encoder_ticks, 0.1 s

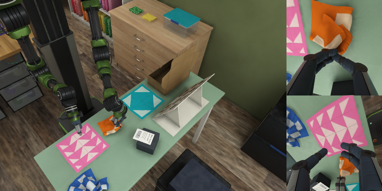R joints -1 -6 116 -18 -63 -158, 517 -253 159, 16 -6 -99, -93 34 -17, 32, tips 0 -25 145, 12 24 147, -12 24 146. L joints -29 34 51 -26 -97 -66, 589 -28 69, -2 -19 -98, 8 98 -19, 0, tips 0 3 141, 12 -1 142, -12 -8 145. Torso joints 723. Base. Camera 1191 -434 1204, -45 46 -77, 70 71 2
2036,1981,3364,1842,1329,254,32,0,-25,145,12,24,147,-12,24,146,1723,2431,2625,1747,949,1292,0,0,3,141,12,-1,142,-12,-8,145,723,0,0,2048

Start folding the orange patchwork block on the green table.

2036,1981,3364,1842,1329,254,32,0,-25,146,12,24,147,-12,24,147,1717,2469,2530,1720,988,1318,0,0,-17,129,12,12,135,-12,12,135,723,0,0,2048
